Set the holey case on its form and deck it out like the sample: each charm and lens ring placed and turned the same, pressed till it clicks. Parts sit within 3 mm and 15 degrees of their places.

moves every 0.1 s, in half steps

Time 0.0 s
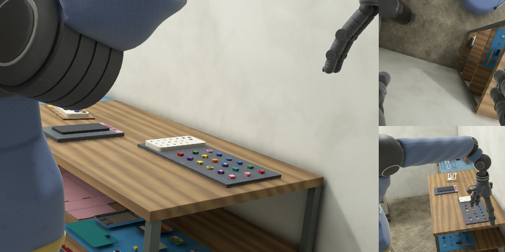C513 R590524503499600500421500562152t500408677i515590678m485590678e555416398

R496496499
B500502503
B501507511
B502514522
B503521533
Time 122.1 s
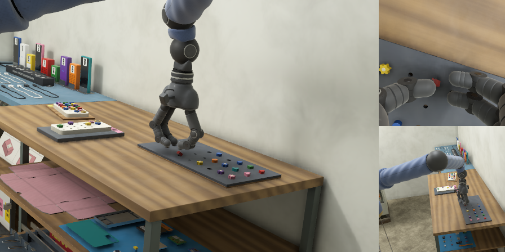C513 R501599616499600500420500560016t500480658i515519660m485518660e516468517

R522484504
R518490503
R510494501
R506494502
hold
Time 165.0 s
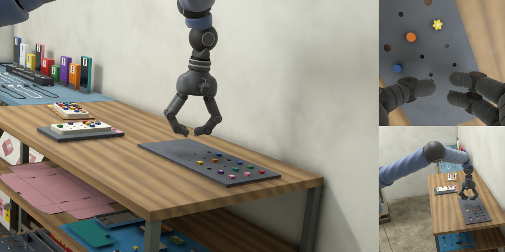C513 R512591619496600499402496480016t500480659i515518660m485518660e511456520

R599496451501496496500
R597496451501494496500e493482479
R597500451
R595504452501496496500
R590512455
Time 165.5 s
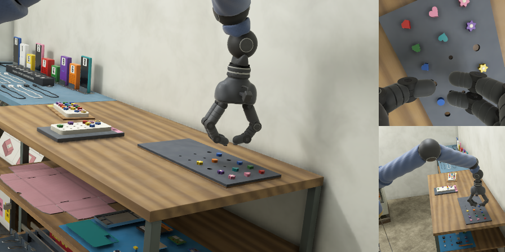C513 R538592606498600500403498475016t500480659i515518660m485518660e509451512

R577522462499496496500
R558532471
R535536481501498498500
R516534488
R506524493
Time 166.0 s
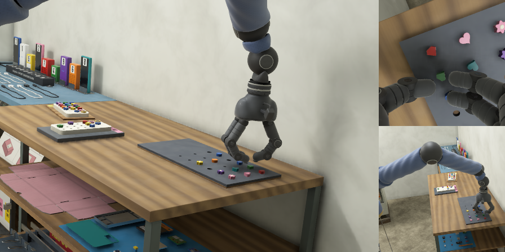C513 R549601601499600500404499474016t500480659i515518660m485518660e511455512

R501516496
R498508499
R496504499
hold
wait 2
R498498499
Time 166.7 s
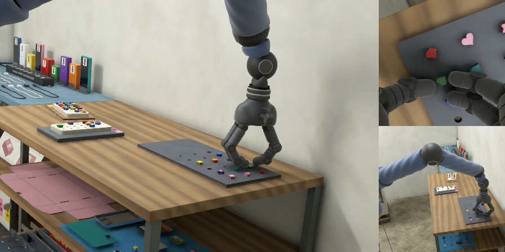C513 R549603601499600500404499474016t500480659i515518660m485518660e512457513

hold
hold
R499498498
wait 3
Rt500504500i500495500m500495500
hold
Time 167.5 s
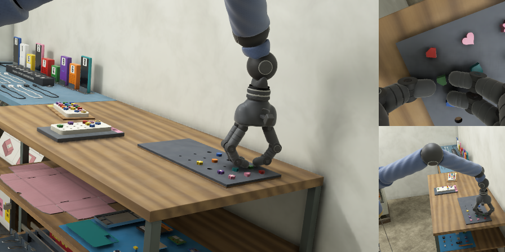C513 R549603601499600500404499474016t500480659i515518660m485518660e512457513

Rt500504500i500495500m500495500
Rt500504500i500495500m500495500
Rt500504500i500495500m500495500
Rt500499500i500500499m500495500
Rt500501499i500498499m500500499
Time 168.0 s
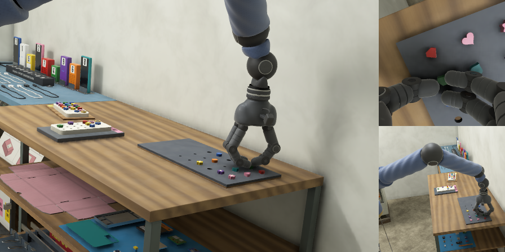C513 R549603601499600500404499474004t500485660i515513661m485509660e512457513

Rt500501498m500501499
Rt500503498m500500499
Rt500502499i500497499
hold
hold
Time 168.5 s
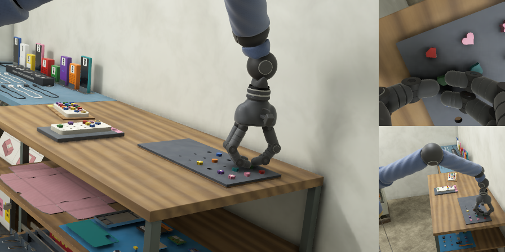C513 R549603601499600500404499474004t500485659i515513661m485509659e512457513

R499476498
R497458497
R484446504500502500500
R467448513500506500500
R440458529500510500500
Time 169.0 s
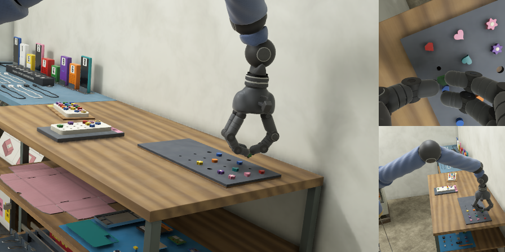C513 R547594602499600500403500476004t500485659i515513661m485509659e510452511

R418472539500510500500
R406484546500512500500
R399492548500514500500
R395496549499516502500
R392496550499516502500
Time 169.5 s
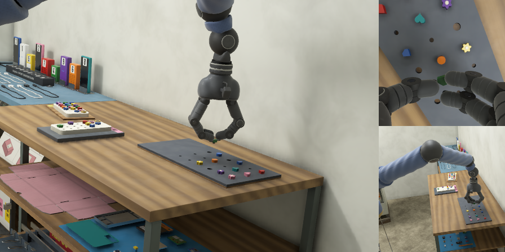C513 R523591615500600500401500487004t500485659i515513661m485509659e510455516

R395496549499516502500
R394496551500516500500
R396496549500516500500e505536555
R399498548499516502500e504538559
R404498543501516502500e503538555
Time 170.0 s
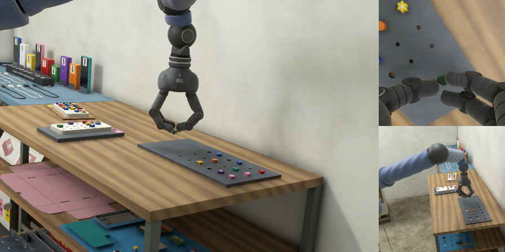C513 R496591629500600499400500502004t500485659i515513661m485509659e512462529

R414498540501514502500e504544551
R419496537502514501500e500538552
R421496536499514502500
R423496536499512502500e474486561
R418496539502512501500e454454568
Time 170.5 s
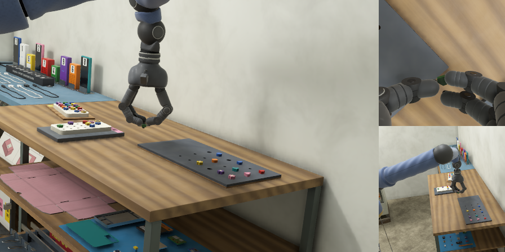C513 R475591640500600499401500515004t500485659i515513661m485509659e509466544

R411494543502514501500e446452572
R402494545501516502500
R399496548501516502500
R396498549501516502500
R396498551501514502500
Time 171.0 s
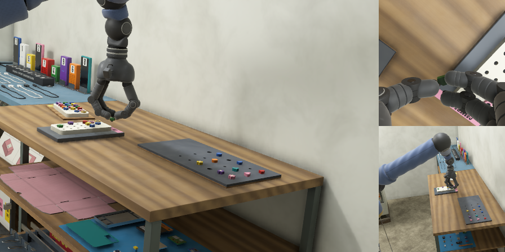C513 R451591653500600499404500529004t500485659i515513661m485509659e494456564

R399498548502512501500
R407500542502512501500
R421506536501510502500
R442512527501508502500
R464514517
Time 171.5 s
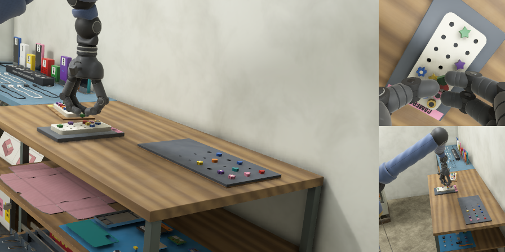C513 R429593664500600499408501538004t500485659i515513661m485509659e479452582

R481514509
R493514502
R498510499502502501500
R499504498
hold
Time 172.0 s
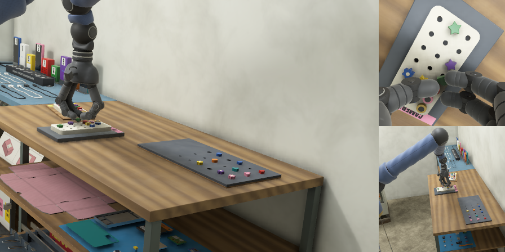C513 R426597666500600500408500539004t500485659i515513661m485509659e477454585

R499498498
hold
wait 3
R499496496
hold
hold
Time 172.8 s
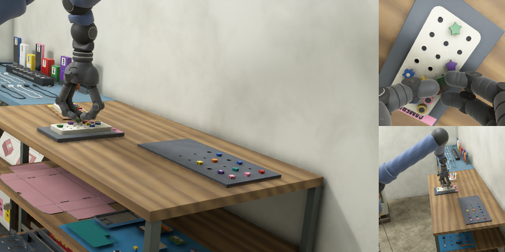C513 R427597665500600500408500539004t500485659i515513661m485509659e478454585

hold
R497498497
R497500497
hold
R499500498
R499500498
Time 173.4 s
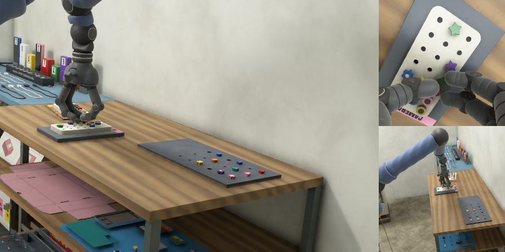C513 R426598665500600500408500539004t500485659i515513661m485509659e478454585

R499500498
hold
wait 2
Rt500501500i500498499
Rt500499500i500499500
Rt500498500i500502500m500502500
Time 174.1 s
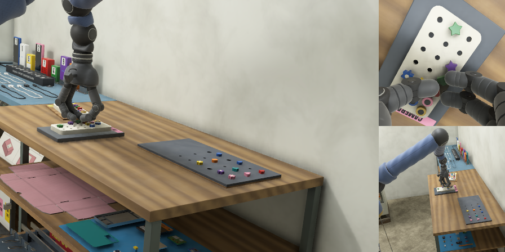C513 R426598665500600500408500539004t500484659i515513661m485509659e478455585

Rt500497500i500503500m500503500
Rt500495500i500506500m500508500
Rt500497500m500508501
hold
hold
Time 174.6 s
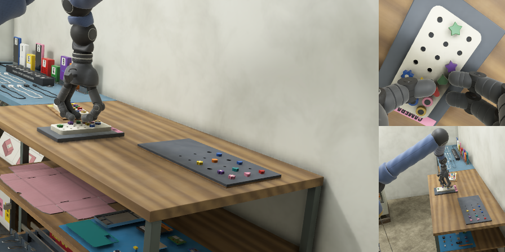C513 R426598665500600500408500539015t500480659i515518661m485517660e478455585

Ri500500499
hold
R499494498
R499488498
R492484498501500502500
R482488499502500507500
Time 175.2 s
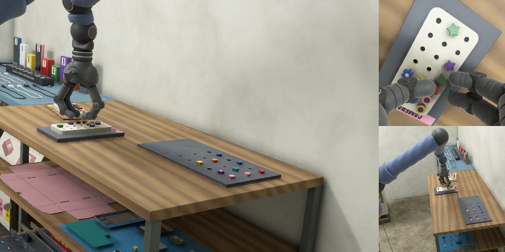C513 R426596665499600501408498539016t500480659i515518660m485518660e478454584

R475494501504500509500
R475498501504500509500
R482502499504500507500
R490510497
R497514497
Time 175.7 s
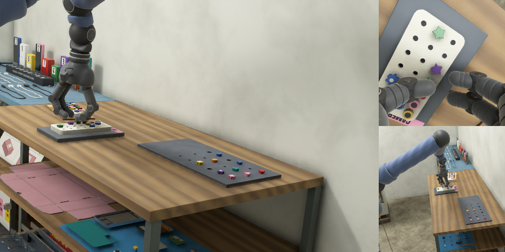C513 R421598666493600503408492539015t500480658i515518660m485518660e481457583

R499516498
R499520498
R501524498
R501522498499500502500t500496504
Rt500495506
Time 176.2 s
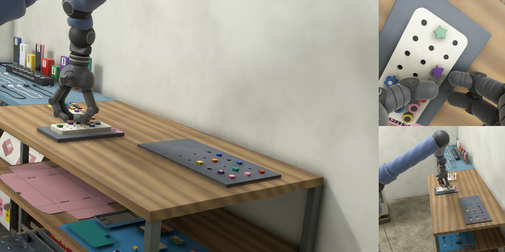C513 R421600666493600503408493539012t500484653i515518660m485518660e480458584

Rt500493508
Rt500493509
Rt500492510
R499514498t500491511
R499508498t500490511
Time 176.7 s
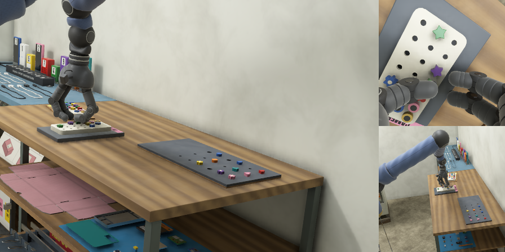C513 R421599666494600503408493539013t500483655i515518660m485518660e480458585

R501494498t500490511
R504478495t500490511
R517466484t500490509
R536462469t500493504
R555464453500500500500t500502496
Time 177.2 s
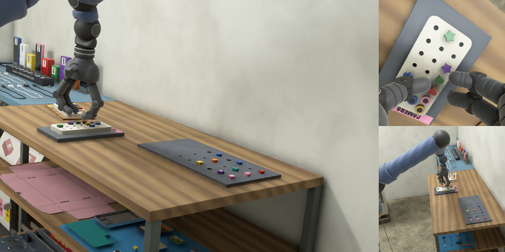C513 R426593663492600503408492539023t500472666i515518660m485518660e485456578

R573474442t500507493
R583486436499500498500t500507494
R588494432t500504496
R583496434
R578496439499502498500
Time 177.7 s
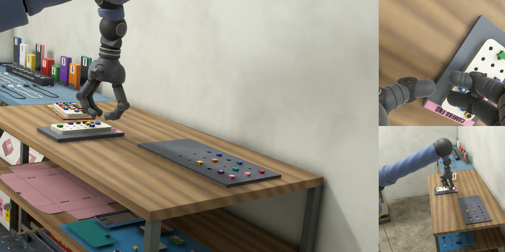C513 R447591646492600503408492539016t500480659i515518660m485518660e502462556

R572498446e550544435
R561498453497500495500e542546448
R551496459e540556453
R546496461e534550455
R548498462e518512457
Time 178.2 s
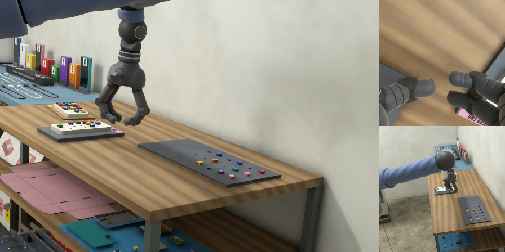C513 R462591635494600503408493539016t500480658i515518660m485518660e514476540

R548498462e501468459
R549494460499502496500e491440460
R552494457e484430460
R566494450e480424453
R580496440499500498500e486436440
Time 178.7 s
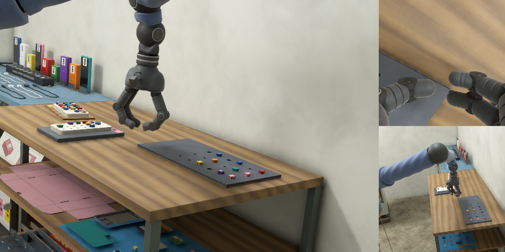C513 R477591623496600502409495540016t500480658i515518660m485518660e511461527

R588496432e492456433
R588498432e494464434
R588498432499502498500
R588496432
R586496433
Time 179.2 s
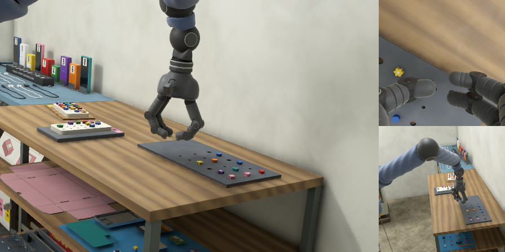C513 R500591605496600501409496541016t500480658i515518660m485518660e508450509

R588496432499500496500
R589496430
R586496431
R586500431499502498500
R586506433
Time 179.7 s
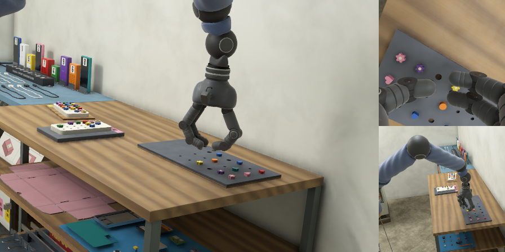C513 R523591587498600501409498541016t500480658i515518660m485518660e505443496

R578516439499500498500
R567526448
R546534463
R527538477
R511532491499500496500
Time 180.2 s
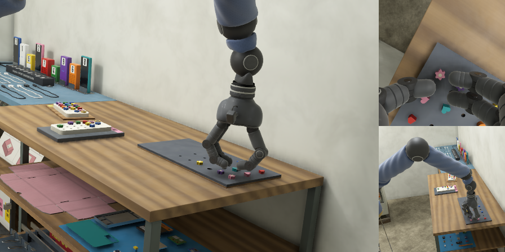C513 R537600577498600500409499541016t500480658i515518660m485518660e506444493

R501522496
R497514497
R499508498
R498502499
R498500499
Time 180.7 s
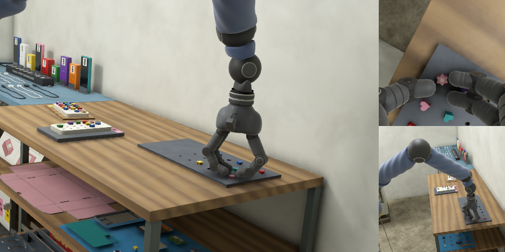C513 R537603577500600500409500541016t500480658i515518660m485518660e507446494

hold
hold
hold
hold
hold
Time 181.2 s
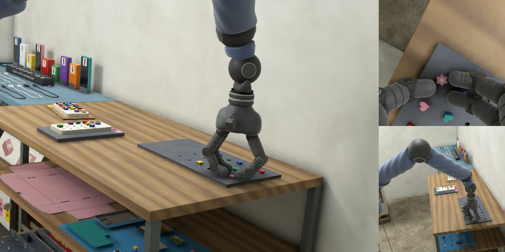C513 R537603577500600500409500541016t500480658i515518660m485518660e507447494

R498496501
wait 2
R499498498
hold
R499496498500502500500
R499496498500504500500
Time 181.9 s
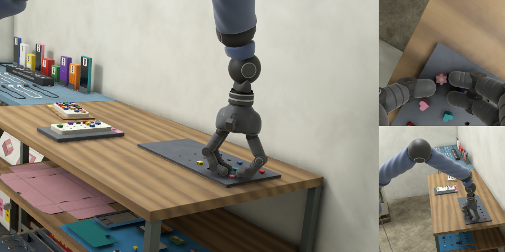C513 R537603577500600500409500542016t500480658i515518660m485518660e507447494

R499496496500506500500
hold
hold
hold
Rt500504500i500495500m500495500
hold
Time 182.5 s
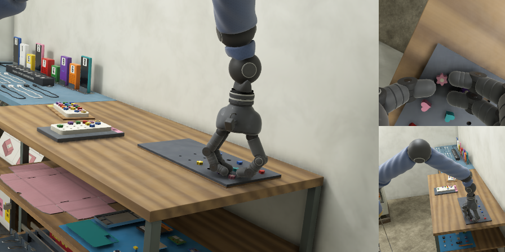C513 R537603577500600500410500544014t500481658i515517660m485517660e507447494

Rt500504500m500495500
Rt500504500i500495500m500495500
Rt500499500i500500499m500495500
Ri500500499m500495500
Rt500501499i500498499m500500499
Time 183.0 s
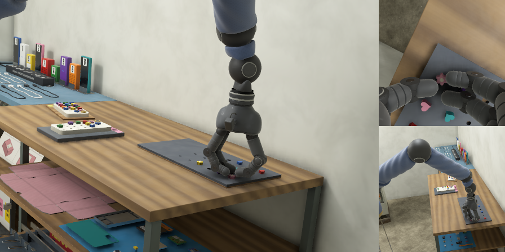C513 R537603577500600500410500544006t500483659i515514660m485509660e507447494

Rt500502499m500501499
hold
Rt500502499i500498499
hold
hold
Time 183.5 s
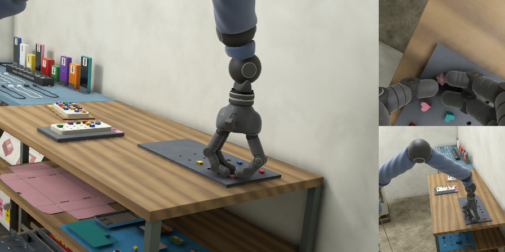C513 R537603577500600500410500544006t500483659i515514660m485510659e507447494

R496478499
R494458500
R485448508
R472450519500498500500
R450462538500494500500
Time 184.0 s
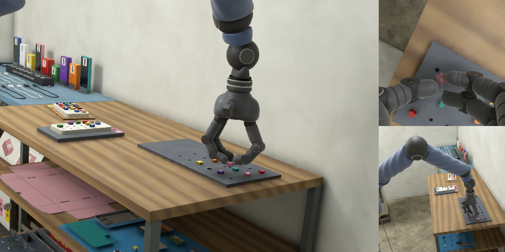C513 R535595578500600500410500544006t500483659i515514660m485510659e504442492

R429474551500492500500
R415486563499490502500
R410492566499490502500e509514550
R410494568500490500500
R406494567502488501500
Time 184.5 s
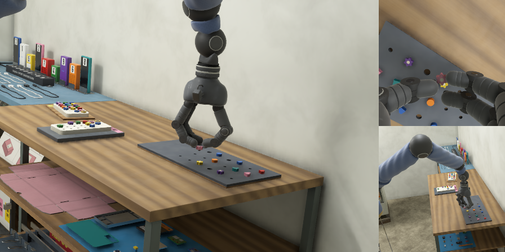C513 R514591595500600499407500536006t500483659i515514660m485510659e505443502

R406496567502488501500
R406498567500488500500
R408498567499488502500
R408498567501488502500
R409496565502488501500
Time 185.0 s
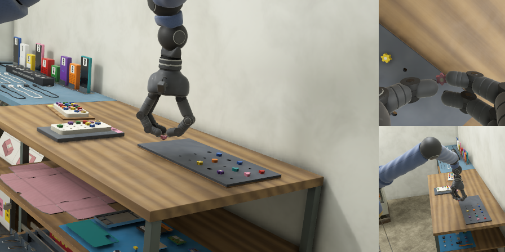C513 R490591614500600500403500525006t500483659i515514660m485510659e508451519

R412496562502488501500
R417496557500488500500e507546571
R427498550499490502500
R432498547501490502500
R435496546502490501500
